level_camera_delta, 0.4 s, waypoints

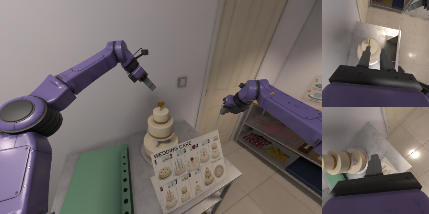R 338 335 530, -12 82 56, 97 22 -12, 0. L -49 201 560, 58 77 26, 42 0 -91, 30. Base. Camera 722, 0 50 87, 100 0 0

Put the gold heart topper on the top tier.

R501501500500501500500 L498494497500500501500 B500500500
